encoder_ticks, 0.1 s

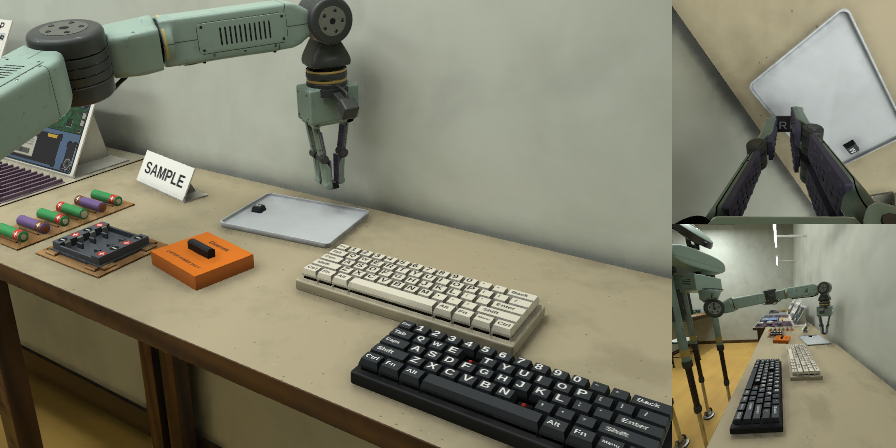R joints -43 100 91 61 82 92 86, 874 140 71, 5 1 -100, -97 25 -4, 14. Torso joints 604. Base. Camera 190 -694 436, 59 71 -39, 77 -64 -1
1560,3185,3079,2738,2986,3093,3031,14,604,0,0,2048

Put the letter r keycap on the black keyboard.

1489,3219,3053,2938,3008,3018,2753,8,604,0,0,2048
